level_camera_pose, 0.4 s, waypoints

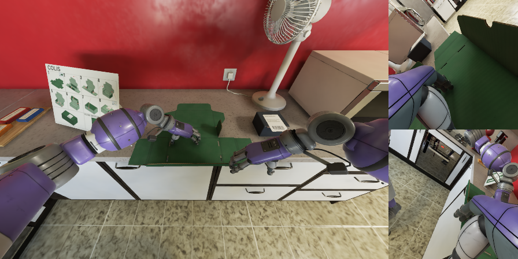R 185 395 195, 0 100 0, -100 0 9, 96, tips 15 -12 123, 21 106 124, 4 107 126, -13 106 122. L -42 481 380, 2 98 18, -100 2 -2, 96, tips 15 12 122, 21 -102 125, 4 -106 126, -13 -107 122. Base. Head 0 46. Camera 1386, 0 72 69, 100 0 0
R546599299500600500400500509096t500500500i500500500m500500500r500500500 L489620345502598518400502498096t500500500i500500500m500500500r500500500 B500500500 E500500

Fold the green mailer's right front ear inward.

R547601300500600500400500509089t500509501i500494501m500493499r500495500 L489624344500598517400500498086t503496501i502512503m500499500
